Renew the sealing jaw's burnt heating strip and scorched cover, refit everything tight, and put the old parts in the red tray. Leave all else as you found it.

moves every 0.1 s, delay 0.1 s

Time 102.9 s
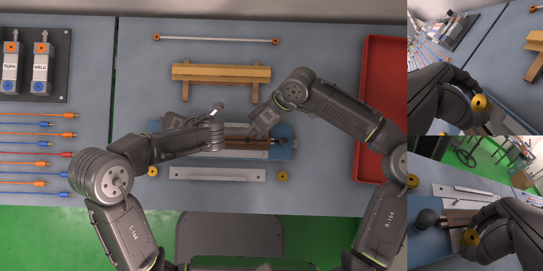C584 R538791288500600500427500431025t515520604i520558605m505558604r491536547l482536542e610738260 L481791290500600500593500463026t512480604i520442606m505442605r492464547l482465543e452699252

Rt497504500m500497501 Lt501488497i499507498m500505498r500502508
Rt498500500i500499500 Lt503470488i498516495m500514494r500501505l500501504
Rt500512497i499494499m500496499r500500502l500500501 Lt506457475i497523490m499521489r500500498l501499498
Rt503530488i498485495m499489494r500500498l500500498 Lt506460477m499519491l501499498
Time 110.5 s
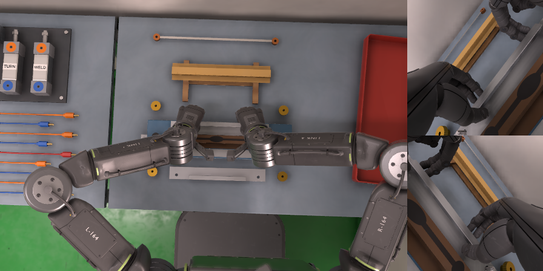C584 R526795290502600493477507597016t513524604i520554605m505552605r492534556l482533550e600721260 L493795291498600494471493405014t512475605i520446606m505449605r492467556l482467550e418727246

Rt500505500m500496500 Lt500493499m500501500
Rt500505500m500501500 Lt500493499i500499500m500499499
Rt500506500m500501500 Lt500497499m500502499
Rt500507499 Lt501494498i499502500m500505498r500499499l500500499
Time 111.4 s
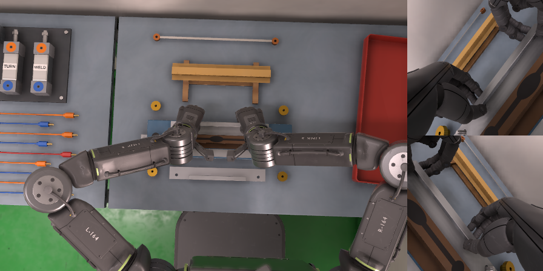C584 R526794290502600493477507597011t513530605i520556605m505551605r492534555l482533550e600720260 L493795291498600494471493405009t513470604i519446605m506451605r492467553l483467548e418727246

Lr500500498l500500498
Rr499500498l501500498
Ri500496499r499500498l500500498 Lr500500498l500500498
Rr500500498l500500498
Rr500500498l500500498
Lr500499498l500499499
Rr500500498l500500498
hold
R501497500 L501497500
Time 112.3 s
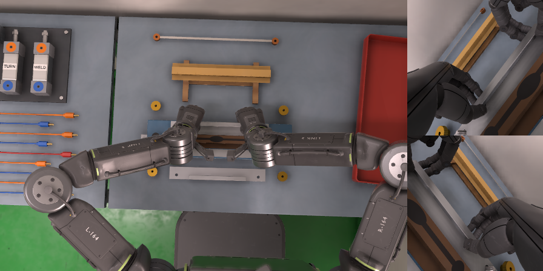C584 R526795290502600493477507597009t513531604i520554605m506551605r492534550l482533545e600720260 L493795291498600494471493405009t513470604i519446605m505451605r492466548l482466544e419727246

R501492500r500501498l500501499 L501491500
R501486500 L501485500
R500480500 L500480499
R500479504 L500479503
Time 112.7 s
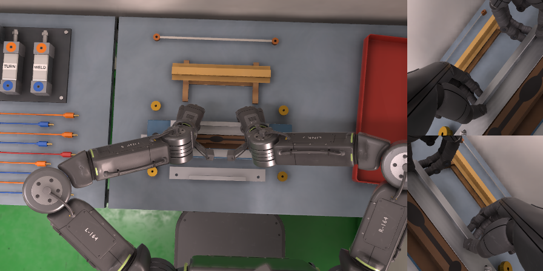C584 R526792290502600493477507597009t513531605i520554605m506550605r492535548l482534544e601720259 L493792291498600494471493405008t513470604i519447605m505451605r492466548l482466544e418726245

R501480510e500490496 L501481509
R501487521e498496499 L501487520
R501496531e495502502 L502496531e512496511
R501509532 L502510533e514502514
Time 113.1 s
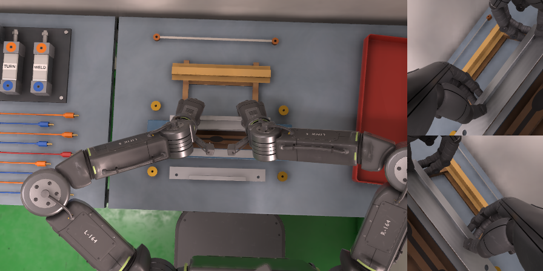C584 R526787294502600493477507597009t513531604i520554605m506551605r492535548l482534544e601717258 L493787295498600493471493405008t513470604i519447605m505451605r492466548l482466544e419724245

R501522527 L502523528
R501534518 L501534518
R501542510 L501542510t500489497m500506498r500499499l500499499
R500540503 L500540504
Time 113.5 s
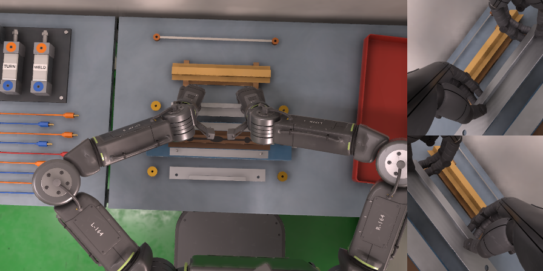C584 R526794303502600493477508597009t513531604i520554605m506551605r492535548l482534544e599721261 L493794304498600493471493405008t513470604i519447605m505451605r492466548l482466544e423726249

R501532500t500511496m499496499r500501500e495518506 L500532500t500490497
R500519499t500505498i500498499m500498499 L501519499t500495498i500502499m500503498
Rt500499500i500501500m501500500r500499500 Lt500500499i500499500m500500499r500501501l500501501
Rm500501500r500499500 Lt500501500m500499500
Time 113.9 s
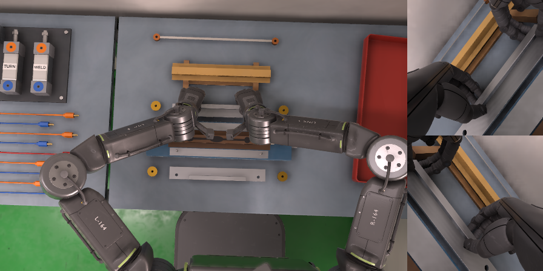C584 R526805303502600493477507597009t513531604i520555605m506551605r492535548l482534544e597728263 L493804305498600493471493405009t512471605i519446605m505451605r492465547l482465543e424732252

R501499499t500499500i500502500m500502500 Lt500501500i500498500m500498500
Rt500498500i500502500m500503500 Lt500502500i500497500m500498500
Rt500497500i500504500m500503500 Lt500503500i500496500m500497500
Rt500496500i500503500m500503500 Lt500505500m500495500r500500503l501501502
Rt500494500i500501500r500500503l500500501 Li500499500l501502502
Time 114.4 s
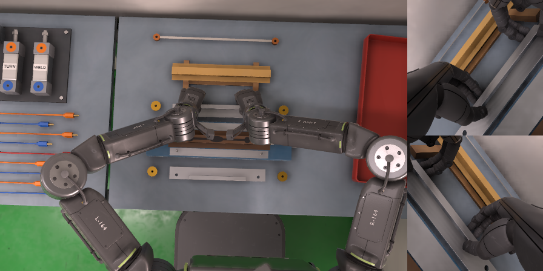C584 R526805303502600493477507597015t513528605i520558605m506554605r492534548l482534544e597728263 L493805305498600494471493405015t512473605i519443605m505448605r492466548l482466544e424732252

R500498499i500498500r500499503l500499504 L500497499i500501500m500497500r500501503l500501504
R500490499i500497500m500501500r500500506 L500490499i500502500r499499503l500500503e501492499
R501480498t500496500i500501500m499504500 L499480498t500504500i500499500m500497500r499499503
R506467494501498500500t500493500i500506500m499507500 L495467494500502500500t500507500i500494500m500493500r500499503l500500502
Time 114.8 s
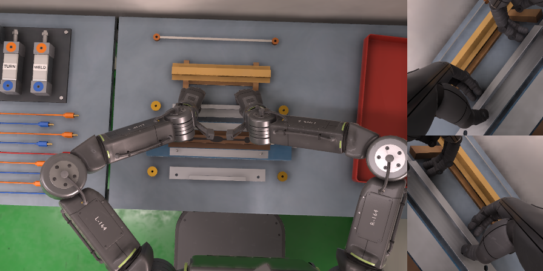C584 R526804304502600493477507597022t513523605i520557605m506556605r492534551l482533547e597728263 L493804305498600494471493405021t512477605i519443605m505444605r492467552l482467547e424732252

R512460488501497500500r500500502l501500503 L489460489500503500500
R520459481501495501500l500500501 L481458482501505499500
R526463474502493501500l500500502e537478477 L474463475502507499500
R535475466502490501500l500500501e546484472 L464475468502510499500r500501501
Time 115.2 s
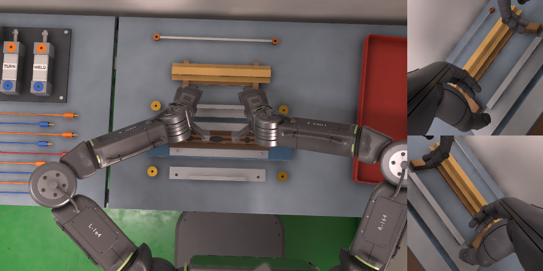C584 R529793301502600494474506596034t513516605i520563605m505563605r492534555l482533549e603721259 L490793302498600494468494405034t512483605i519437605m505437605r492466555l482467549e419727247

R542485459503488501500e553492466 L457486462503512499500
R546493454503487501500e558501461 L452493458503513499500
R546498454503487501500e558506457 L453497458503513499500
R538504462502489501500 L462504465502511499500
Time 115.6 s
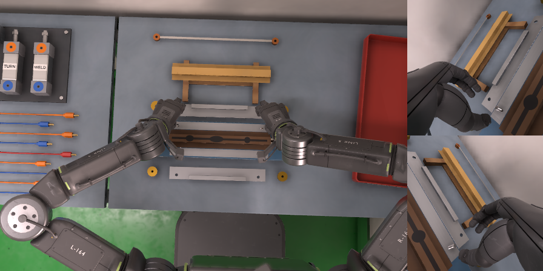C584 R541786289500600498463502593035t513516605i520563605m505563605r492534555l482533550e619718249 L477786291499600498457498410035t512484605i519437605m505437605r492467556l482467549e405730229

R527511472501492500500 L473511475501508499500l500500501
R516517484500495500500 L484517486
R508519493 L492519494
R503514497 L497514497
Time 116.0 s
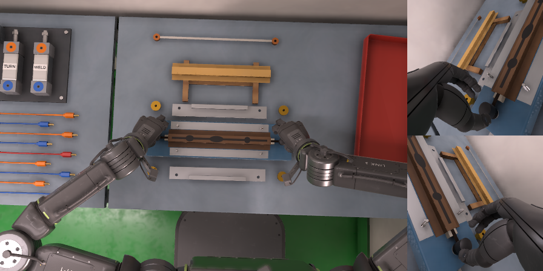C584 R551788279500600500453499588035t513516605i520563605m505563605r492534555l482533550e632721239 L467788282501600500448501415035t512484605i519437605m505437605r492467556l482467550e398738213

L500507498
hold
Rt500504500i500497500m500497500 Lt501496500i500502500m500504500
Rt500505500i500496500m500496500 Lt501495500i500504500m500505500
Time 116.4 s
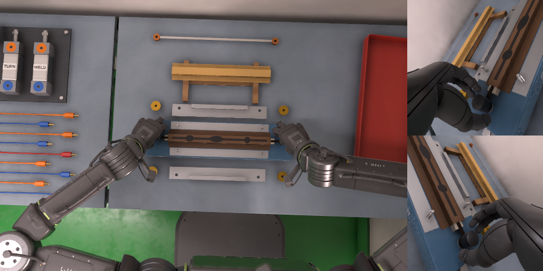C584 R552792279500600500452500588035t513516605i520563605m505563605r492534555l482533550e633724240 L466792281500600500448500415035t512484605i519437605m505437605r492467556l482467550e398740212

Rt500505500i500496500m500496500 Lt500495500m500505500
Rt500505500i500496500m500496500 Lt500495500i500504500m500505500
Rt500505500i500496500m500496500 Lt500496500i500504500m500505500
Rt500504500i500496500m500496500 Lt500496500m500505500
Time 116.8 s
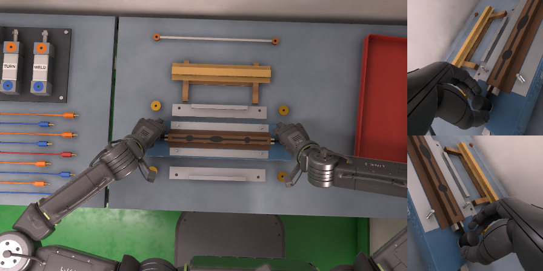C584 R552792279500600500452500588025t513521605i520559605m505558605r492534555l482533550e633724240 L466792281500600500448500415024t513479605i519441605m505443605r492467556l482467550e398740212

Rt500504500i500496500m500496500 Lt500496500i501504500m500505500
Rt500499499i500496500m500496500 Lt500498500m500505500
Ri500496500m500496500 Lt500501500i500504501m500500499
Rt500499500i500496500m500501500 Li500504500
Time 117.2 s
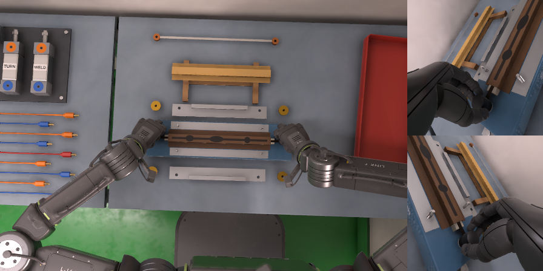C584 R552792279500600500452500588018t513524605i520554605m505554605r492534555l482533550e633724240 L466792281500600500448500415017t513476605i520445605m505447606r492467556l482467550e398740212

Ri500496500 Li500505500
Rt500501500i499500500m500499500 Lt501490498i499504499m500505499r500500499l501500499
Rt501511497i499496498m500493498r500500499l500500499 Lt502481494i498508497m500510497r500500498l501500498
Rt501516495i499493497m500491497r500500497l501500498 Lt501483495m500508497r500500497
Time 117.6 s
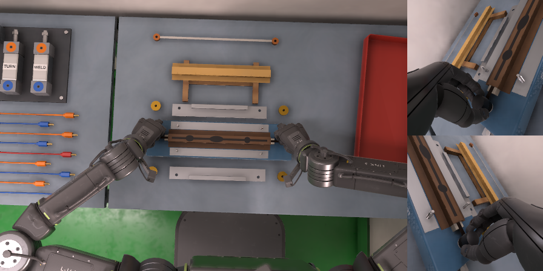C584 R552792279500600500452500588017t513523605i520552605m505553605r492534555l482533550e633724240 L466792281500600500448500415015t513475605i520448606m505448605r492467555l482467550e398740212

Rt501516495i499492497 Lt501481493i498510496m500509496l501500498
Rt501518494i499491497m500491496l501500498 Lt502478492i498511496m500510496r500500497l501500498
Rt502521492i498490496m500489495r500500498l500500498 Lt502477491i498512496m500511495
Rr500500498l500500498 Lr500500498l500500498
Rt502522492i498489497m499488495r499500498l500500498 Lm499511495r500500498l500500498
Rr499500498l500500498 Lr500500498
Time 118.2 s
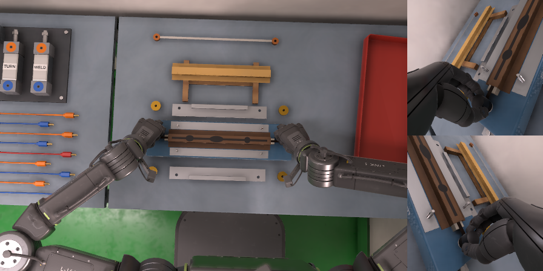C584 R552792279500600500452500588013t513525604i520550604m506552605r492534551l482533546e633724240 L466792281500600500448500415013t513474604i520448605m506448605r492467551l483467546e398740212

hold
R501499499i498490496r500501498l500501498 L500498499r500499498l500499498
R501497499 L500496500
R501495499 L500494500
R500493499 L501492500t501476490i498512495m500512494r499499499l500499499
R500491499t502525490i497488495m500487494r500501499l500501499 L501491499t502473488i498514494m500513493
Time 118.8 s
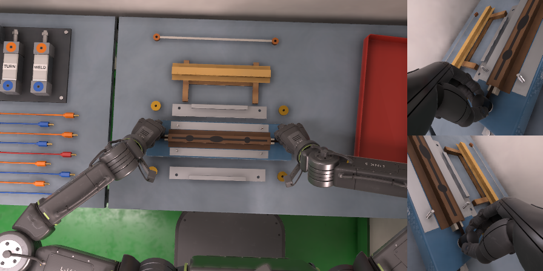C584 R552792279500600500452500588013t513525604i521550605m505551605r492534548l482534544e633723239 L466792281500600500448500415013t513474604i520448605m505448605r492466548l482466543e398740212

R500490499t502528488i497486494m499485493 L501490499t502470485i497516493m499515492
Rt502525489i497488495m499487493r500501499 L500493499t503468485m499516492r500499499l500499500
R501498500t502522491i498490496m499488494r500501499 Lt503477491i498511496m499513494
Rt502521492 L500499500t504479492m500512494r500499499
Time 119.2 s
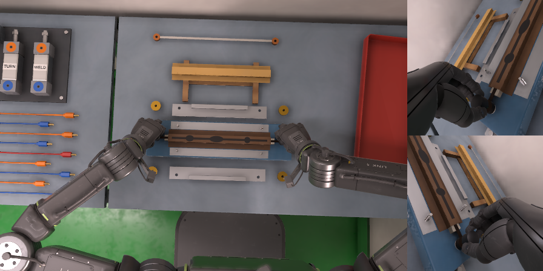C584 R552789279500600500452500588012t513526604i520550605m504551605r492535547l482535543e633722239 L466789281500600500448500415012t511473604i520449605m505448605r491465547l482465543e398739212

Rm501489495 Li498510496
Lr500499500
hold
R500499499t501519493i497490496m500490495 L501499499t504480493i498509497m500511495
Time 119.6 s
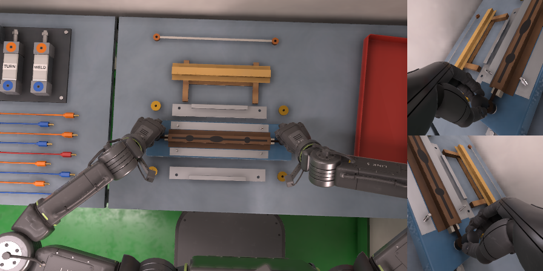C584 R552789279500600500452500588013t513525604i521550605m505551605r492536547l482535543e633722239 L466789281500600500448500415013t512473604i521448605m505448605r492464547l482465543e398739212

R500496499t501515495i498492497m500491496 L501496499t503484495i498507498m500509496
R502493499t501513496i498493497m500492496 L499493499t502486495i499506498m500508496
R507490501t501511497i499495498m499493497 L495489502t502488496m499507497
R513490504t501511497 L488489505t502489497i499506498
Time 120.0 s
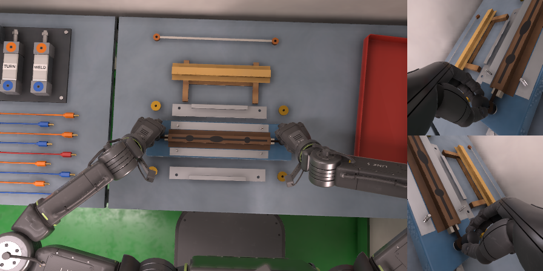C584 R552788279500600500452500588014t513525604i520550605m506552605r492536547l482535543e633722238 L466788281500600500448500415013t512474604i521448605m505448605r492464547l482465543e398739212

R524498509t500510497i499496499m499494497 L478497511t502490497i498505498
R532509513t500509498m500495498 L470509515t501491498i498505499m500506498
R536524514i499496499 L466524517i499504499m501505498
R535535514t500510498e516529487 L467534516t500490497i499505499
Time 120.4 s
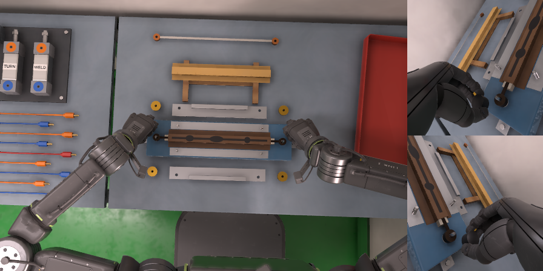C584 R558787281500600500452500588014t513524604i520550605m505551605r492536547l482535543e637723234 L460787284501600500448500415014t513475604i520448605m504449605r492464547l482465543e397740209

R528542510t500511497m500494498 L474541513t501488496i499506498m500506497
R520541507t500512496i499495498m500493497 L481541509t501487496
R511534503 L490534504
R505524501t500508498i499496499m500495498 L495524501t500492498i499504499m500505498
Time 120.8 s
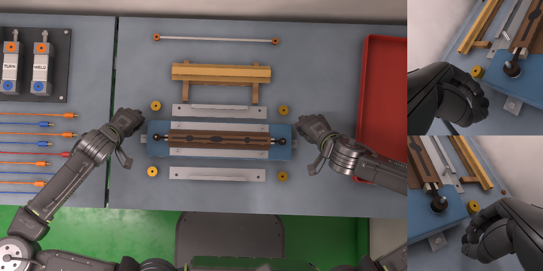C584 R568800286500600500452500588014t513524604i520550605m505552605r492536547l482535543e642732230 L451799289501600500448500415014t513475604i520448605m505448605r492464547l482465543e397743209

R502513499t500502500i500499500m500499500 Lt500498500i500501500m500501500
R501505499t500499500i500501500m500501500 L500505499t500501500i500499500m500499500
Rt500499500i500502500m500502500 Lt500501500i500499500m500498500
Rt500498500i500502500m500502500 Lt500502500i500498500m500498500
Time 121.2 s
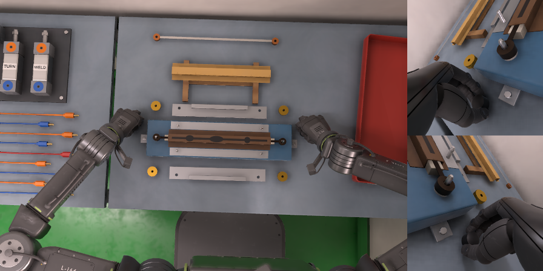C584 R569806286500600500452500588016t513523604i520551605m505552605r492536547l482535543e642735231 L449806290500600500448500415016t513476605i521447605m505448605r492464547l482465543e397743210

Rt500498500i500503500m500503500 Lt500502500i500497500m500498500
Rt500493500i500508500m500508500r500500501l500500501 Lt500506500i500493500m500493500r500500501l500500501
Rt500490500i500510500m500512500r500499504l500499503 Lt500510500i500492500m500491500r500502503l500502502
Rt500490500m500511500r500499503 Lt500510499r500501503l501502505
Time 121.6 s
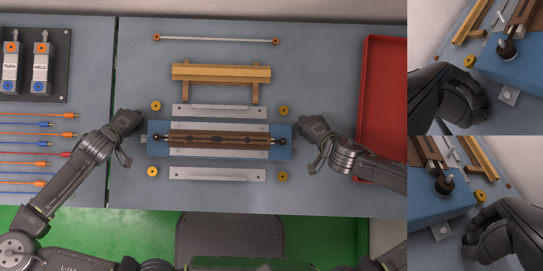C584 R569806286500600500452500588022t513521604i520555605m505556605r492536547l482535543e642735231 L449806290500600500448500415022t513478605i521443605m505444605r492464547l482465543e397743210

Rt500492500i500505500m500508500r500498505l501499504 Lt500507499i499497500r500502505l500501503
Rt500499500r500500503l500500503 Lt500501500m501499500r500501504
Rt500503500i500502500m501502500r500500503 Lt500498501r500501504l500500501
Rt500504500i500501500r500500502l500500501 Lr500500502
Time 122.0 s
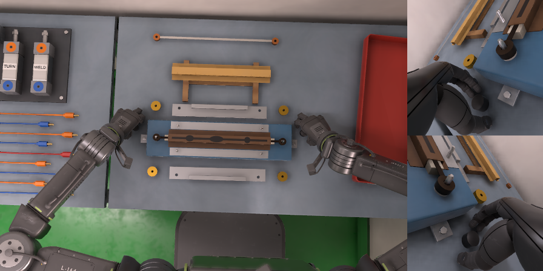C584 R569806286500600500452500588042t513511604i520563605m505567605r492534552l482534547e642735231 L449806290500600500448500415038t513488604i520437605m505437605r492466553l482466547e397743210

Ri500499500m500501500r500499503l501499502 Lt500498500r500500502l500500501
Rt500506500i500497500m500498500r500499501l501499501 Ll500500501
Rt501510498i500494499m500495499r500500498l500500499 Ll500500501
Rt501512498i500494499m500493499l500500498 Ll501501502
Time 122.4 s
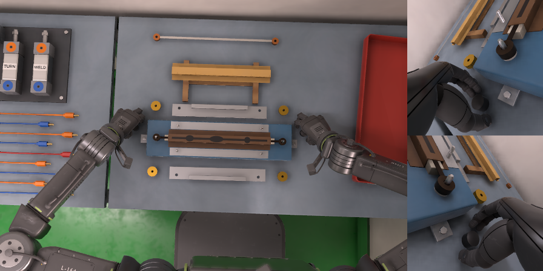C584 R569806286500600500452500588036t513516604i520562605m505567605r492534555l482533549e642735231 L449806290500600500448500415035t513485604i520437605m506437605r492466555l482466548e397743210

Rt500497500i500502500m500498500r500500501l500500501
Rm500500501r500500502
hold
R500494499 L500494499
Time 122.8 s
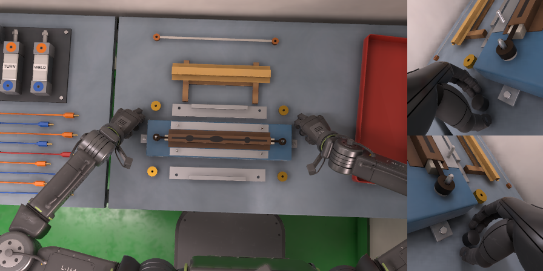C584 R569806286500600500452500588032t513517604i520562605m505563605r492534555l482533549e642735231 L449806290500600500448500415035t513485604i520437605m506437605r492466556l482467550e397743210

R500486499 L500485499i500501500
R496473499500501500500 L504474497t500497500i500502500m500501500
R489462498500503500500 L509463494500499500500t500492499i500504499m500504499r500500498l500500499
R478456497500506500500e489475510 L518457490500498500500t500497500i500501500m500501500r499500500l499500500
